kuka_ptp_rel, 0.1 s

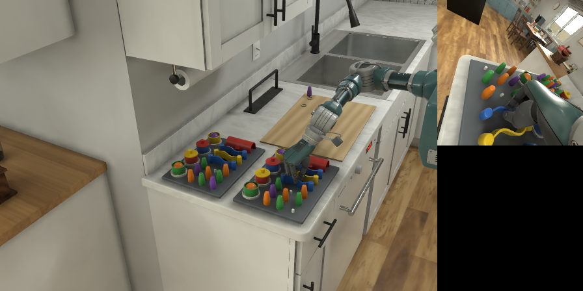R joints 82 20 -96 107 57 -53 41, 460 153 45, 0 2 -100, 55 84 1, 0, tips 15 37 125, 17 52 126, 6 45 64, -10 42 57, -22 41 52. Torso joints 737. Base. Camera -31 1332 955, 48 -71 -52, -84 -53 -5

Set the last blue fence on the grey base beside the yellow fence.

SET_thumb({thumb_x -0.1, thumb_y -1.7, thumb_z 0.2})
SET_index({index_x -0.1, index_y 1.6, index_z 1.3})
